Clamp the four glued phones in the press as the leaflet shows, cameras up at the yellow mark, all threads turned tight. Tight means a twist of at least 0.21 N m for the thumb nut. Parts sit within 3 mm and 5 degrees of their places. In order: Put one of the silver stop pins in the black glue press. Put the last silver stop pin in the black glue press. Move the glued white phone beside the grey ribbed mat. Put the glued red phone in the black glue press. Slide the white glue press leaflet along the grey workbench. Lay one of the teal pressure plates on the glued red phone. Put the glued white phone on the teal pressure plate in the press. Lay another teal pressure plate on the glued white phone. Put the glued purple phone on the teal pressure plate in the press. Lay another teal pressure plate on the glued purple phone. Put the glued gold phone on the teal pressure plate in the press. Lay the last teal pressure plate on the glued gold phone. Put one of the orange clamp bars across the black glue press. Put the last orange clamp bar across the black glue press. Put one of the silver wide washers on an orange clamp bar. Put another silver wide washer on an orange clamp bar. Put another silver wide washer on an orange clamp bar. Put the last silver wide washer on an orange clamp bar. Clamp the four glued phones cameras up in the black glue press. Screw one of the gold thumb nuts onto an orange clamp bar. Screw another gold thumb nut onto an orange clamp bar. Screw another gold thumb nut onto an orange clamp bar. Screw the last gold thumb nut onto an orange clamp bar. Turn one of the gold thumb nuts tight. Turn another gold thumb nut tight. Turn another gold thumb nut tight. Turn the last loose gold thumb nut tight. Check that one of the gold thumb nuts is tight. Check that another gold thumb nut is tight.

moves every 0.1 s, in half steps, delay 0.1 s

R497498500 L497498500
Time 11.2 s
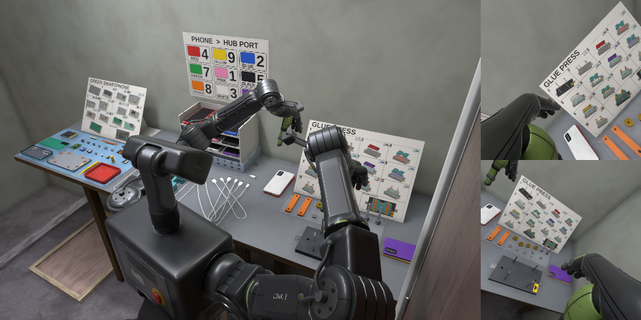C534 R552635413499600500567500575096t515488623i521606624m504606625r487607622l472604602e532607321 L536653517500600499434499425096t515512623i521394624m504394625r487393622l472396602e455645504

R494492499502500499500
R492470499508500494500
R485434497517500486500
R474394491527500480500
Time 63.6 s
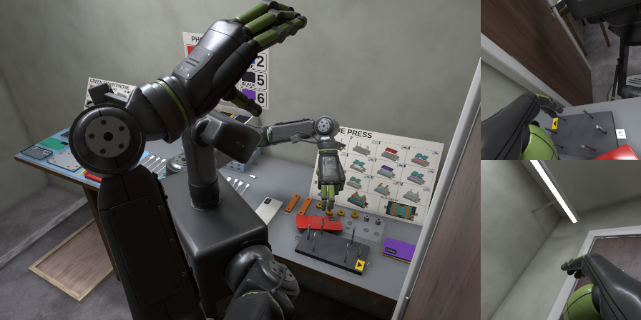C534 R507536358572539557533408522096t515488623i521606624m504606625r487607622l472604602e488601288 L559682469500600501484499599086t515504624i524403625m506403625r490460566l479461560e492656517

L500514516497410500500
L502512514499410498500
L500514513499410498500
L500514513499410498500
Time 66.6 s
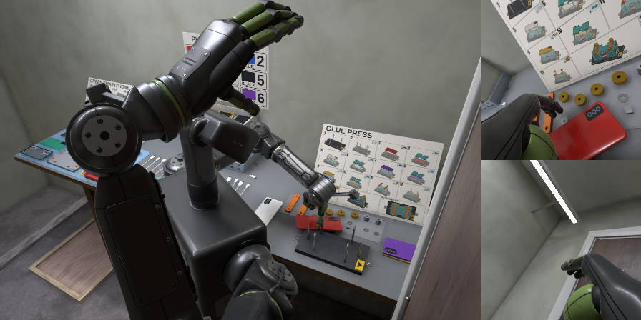C534 R506536359572539557533408522096t515488623i521606624m504606625r487607622l472604602e488601289 L560717482497600496491496401085t512503624i524403625m506403625r490460566l479461560e506649508

L509528495
L505516493t509505499
Lt508506499
hold
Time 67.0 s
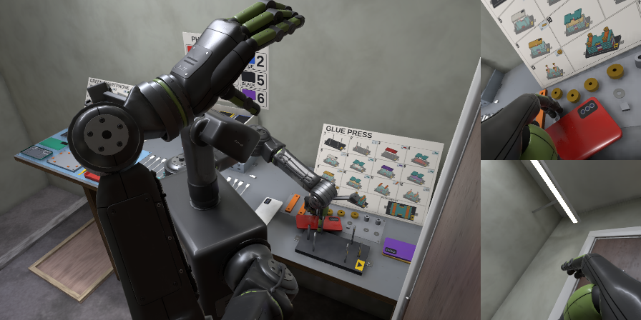C534 R507536359572539557533408522096t515488623i521606624m504606625r487607622l472604602e488601289 L560722482496600495491494401083t514500625i524403625m506402625r490460566l479461560e506651508

Lt507508499
hold
L504502492498500501500t503501499i500506500m500505500
Lt501500499
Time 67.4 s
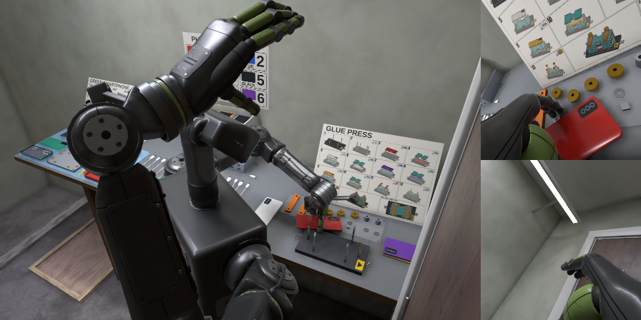C534 R506536359572539557533408522096t515488623i521606624m504606625r487607622l472604602e488601289 L560722482496600494491494401082t515500625i524404625m506402625r490460566l479461560e506651508

Lt500505499i500506500m500501500
L504500492500500500500i500506500
Li500506500
L501500492i500506500
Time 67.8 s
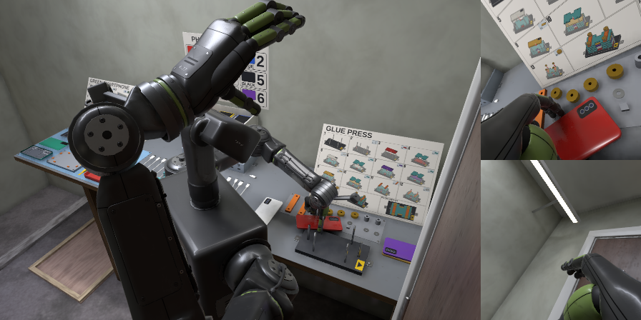C534 R507536359572539557533408522096t515488623i521606624m504606625r487607622l472604602e488601289 L561722482496600494492494401078t513500625i524412625m506402625r490460566l479461560e506651508

Lt503501500i500501500m500502500
Lt503492500i500504500m500506500r500499499l500500498
Lt503483501i499508500m500510500r500500497
Lt503480501i499511500m500512500l501500497
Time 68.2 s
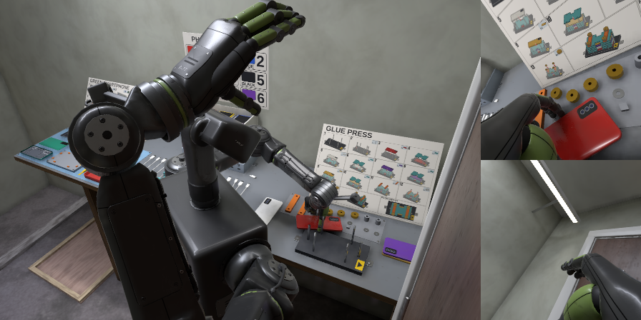C534 R507536359572539557533408522096t515488623i521606624m504606625r487607622l472604602e488601288 L561722482496600494492493401076t513498625i524413625m506402625r490460565l479461558e506651508

Lt503480500i499512500m500514500r500500497
Lt503481500r500500497l501499497
Lr500500497
Lr500500497l500500498
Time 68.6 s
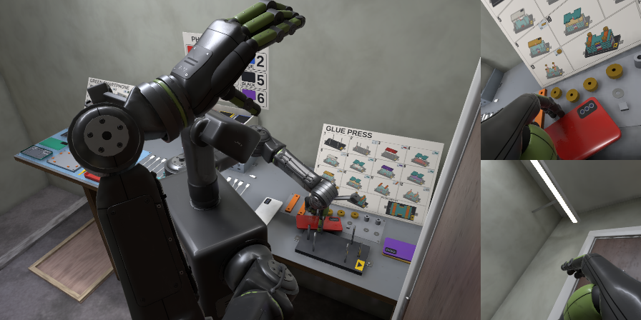C534 R507536359572539557533408522096t515488623i521606624m504606625r487607622l472604602e488601288 L561722482496600494492494401075t513498625i524413625m506403625r490460561l479460555e506651508

Lr500499497l500500498
hold
L501490494
L501470494502500499500r500499498l500499498
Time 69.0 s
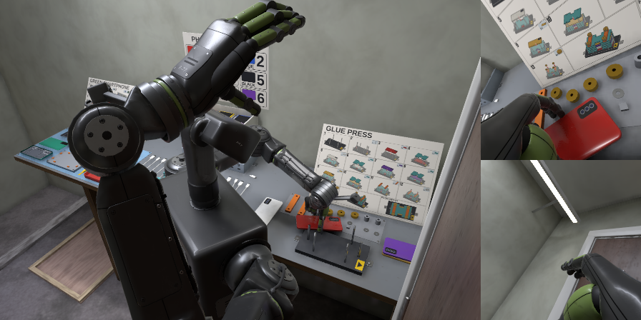C534 R507536359572539557533408522096t515488623i521606624m504606625r487607622l472604602e488601288 L561722482496600494492494401075t513498625i524413625m506403625r490459558l479460553e506651508

L501440494503500497500e503468500
L499420498506500498500t501482499i500507499m500514499e501442504
L500406500507502496500t501483497i500509499m500510499r499499499l500499499e502412499
L499418496505504496500t501483495i500515498m500515498e501416494
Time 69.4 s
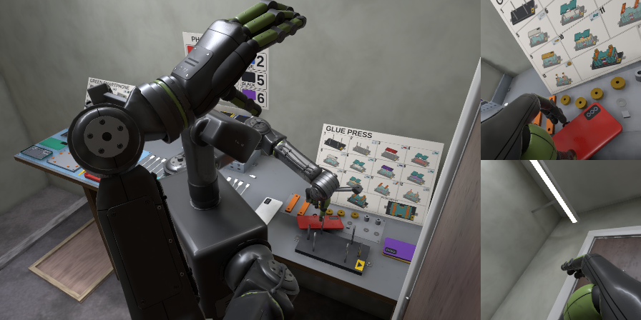C534 R507536358572539557533408522096t515488623i521606624m504606625r487607622l472604602e488601288 L561706481498600498491498400038t515477625i523428625m506420625r490458556l478459551e507639508

L499454496t501485495i499515498m500514498r499498499e499454496
Lt499502501i501501501m500503501r500502510l501502509e500488497
Lt499506503i501499502m500501502
Li501499502m500501502
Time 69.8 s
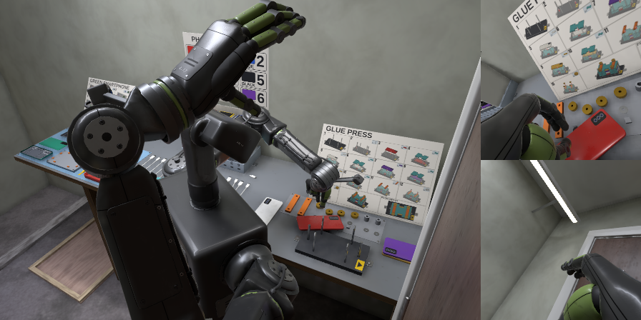C534 R507536358572539557533408522096t515488623i521606624m504606625r487607622l472604602e488601288 L561700480499600499490498400022t515470623i524436625m506429625r490460563l479461557e507633507

Lt500500501m500504500
Lt500512500i500486500m500492500
Lt500524500i500474500m500479500
Lt500531500i500467500m500474501
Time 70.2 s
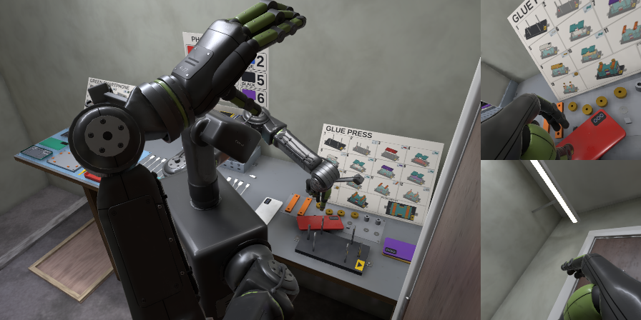C534 R507536358572539557533408522096t515488623i521606624m504606625r487607622l472604602e488601288 L561700480499600499490498400042t515481624i524425626m506423625r490460566l479461560e507633507

Lm500480500
hold
Lt500509499
Lt500509499
